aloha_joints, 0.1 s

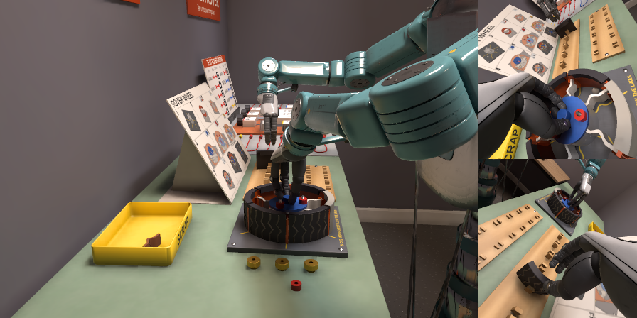R joints 51 46 -33 64 92 -92 -86, 494 -358 93, 0 0 -100, 1 100 0, 24, tips 15 27 125, 24 66 125, 7 66 125. L joints 68 38 -89 110 50 -47 23, 434 54 66, 1 -1 -100, -56 83 -1, 14, tips 16 -32 124, 24 -62 125, 7 -60 125. Torso joints 340. Base. Camera 421 888 387, 13 -95 -27, -99 -13 -2
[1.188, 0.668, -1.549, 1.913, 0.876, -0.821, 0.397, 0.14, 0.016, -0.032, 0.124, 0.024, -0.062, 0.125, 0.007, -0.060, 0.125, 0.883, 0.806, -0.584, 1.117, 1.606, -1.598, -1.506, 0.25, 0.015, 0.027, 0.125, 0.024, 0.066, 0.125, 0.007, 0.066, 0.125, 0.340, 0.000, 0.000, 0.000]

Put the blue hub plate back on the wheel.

[1.187, 0.669, -1.549, 1.913, 0.874, -0.820, 0.398, 0.14, 0.016, -0.031, 0.124, 0.024, -0.062, 0.125, 0.007, -0.060, 0.126, 0.883, 0.806, -0.584, 1.117, 1.606, -1.598, -1.506, 0.25, 0.015, 0.028, 0.125, 0.023, 0.067, 0.125, 0.007, 0.066, 0.125, 0.340, 0.000, 0.000, 0.000]
